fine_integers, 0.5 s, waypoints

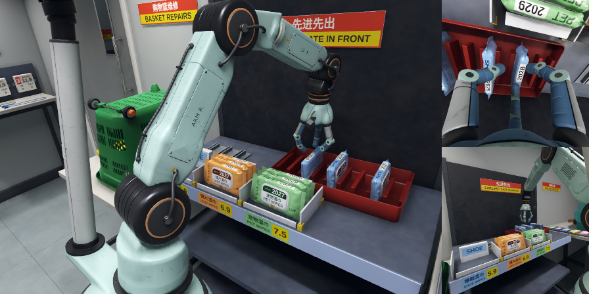R 502 -91 146, 1 4 -100, 30 95 4, 41, tips 0 -29 146, 25 14 147, -25 14 147. Base. Camera -287 -429 556, 66 62 -43, 65 -75 -8
50164,-9116,14613,4721,31025,697,4149,0,-2895,14641,2516,1440,14684,-2455,1404,14687,0,0,0

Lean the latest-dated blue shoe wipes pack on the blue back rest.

55785,-15238,13437,-492,31396,28,4159,0,-2904,14671,2483,1483,14702,-2488,1417,14696,-21,11,0
